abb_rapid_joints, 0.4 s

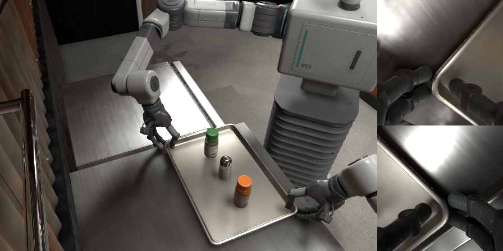R joints 117 73 -119 83 -68 77 -85, 553 -432 930, 0 26 -97, 0 -97 -26, 17, tips 0 -18 146, 12 16 147, -12 16 147. L joints 94 27 -93 69 -70 66 -54, 638 1 932, 0 -46 -89, 0 -89 46, 17, tips 0 18 145, 12 -17 147, -12 -17 147. Torso joints 225. Camera 1189 -88 1700, -67 -28 -69, -39 92 0
T_ROB_R: MoveAbsJ [116.6,72.6,-119.3,82.7,-67.9,76.6,-85.4], vmax, fine, tool0;
T_ROB_R: g_MoveTo 17.0;
T_ROB_R: Set_thumb [0.0,-17.8,145.5];
T_ROB_R: Set_index [11.5,16.4,146.6];
T_ROB_R: Set_middle [-11.5,16.2,146.6];
T_ROB_L: MoveAbsJ [93.8,26.7,-92.7,68.6,-70.4,65.9,-53.8], vmax, fine, tool0;
T_ROB_L: g_MoveTo 17.4;
T_ROB_L: Set_thumb [0.0,17.9,145.5];
T_ROB_L: Set_index [11.5,-16.7,146.5];
T_ROB_L: Set_middle [-11.5,-16.6,146.5];
Set_torso [225.4];

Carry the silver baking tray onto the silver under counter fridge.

T_ROB_R: MoveAbsJ [116.3,72.4,-119.2,83.2,-67.9,76.2,-84.8], vmax, fine, tool0;
T_ROB_R: g_MoveTo 10.5;
T_ROB_R: Set_thumb [0.0,-13.3,145.5];
T_ROB_R: Set_index [11.5,12.0,146.5];
T_ROB_R: Set_middle [-11.5,13.4,146.3];
T_ROB_L: MoveAbsJ [93.7,25.7,-92.7,68.1,-70.5,65.6,-53.4], vmax, fine, tool0;
T_ROB_L: g_MoveTo 10.5;
T_ROB_L: Set_thumb [0.0,13.3,145.5];
T_ROB_L: Set_index [11.5,-11.7,146.8];
T_ROB_L: Set_middle [-11.5,-12.8,146.6];
